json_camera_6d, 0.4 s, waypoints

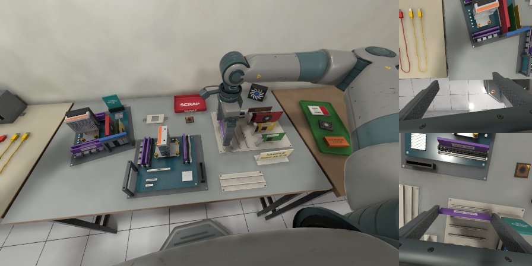R 95 -14 611, 1 61 79, -10 -78 61, 123. L -556 9 321, 0 62 78, 97 -17 14, 128. Base. Head -12 52. Camera 564, 0 -62 -79
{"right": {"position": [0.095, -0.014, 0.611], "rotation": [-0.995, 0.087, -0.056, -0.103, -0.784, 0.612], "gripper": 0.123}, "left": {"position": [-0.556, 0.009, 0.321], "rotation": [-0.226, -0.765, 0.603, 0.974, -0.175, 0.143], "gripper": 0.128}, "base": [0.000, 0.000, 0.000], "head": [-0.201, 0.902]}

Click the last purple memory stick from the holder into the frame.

{"right": {"position": [-0.029, 0.020, 0.591], "rotation": [-0.995, 0.089, -0.052, -0.103, -0.783, 0.613], "gripper": 0.112}, "left": {"position": [-0.556, 0.009, 0.320], "rotation": [-0.226, -0.766, 0.602, 0.974, -0.176, 0.142], "gripper": 0.128}, "base": [0.000, 0.000, 0.000], "head": [-0.201, 0.902]}
